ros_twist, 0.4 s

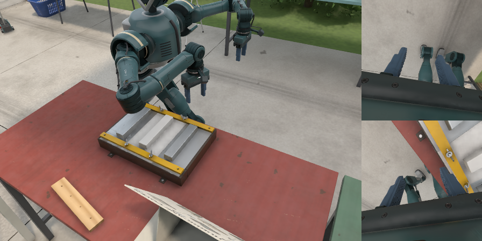R 352 -185 147, 0 0 -100, -40 -92 0, 69. L 386 235 144, 1 0 -100, -4 -100 0, 57. Base. Camera 814 -999 842, -42 62 -66, 85 52 -5

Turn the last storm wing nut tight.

right_twist: {linear: {x: 0.054, y: 0.187, z: 0.069}, angular: {x: 0.00, y: 0.00, z: 0.00}}
right_gripper: {position: 0.090}
left_twist: {linear: {x: 0.000, y: 0.000, z: 0.000}, angular: {x: 0.00, y: 0.00, z: 0.00}}
left_gripper: {position: 0.057}
cmd_vel: {linear: {x: 0.000, y: 0.000}, angular: {z: 0.000}}
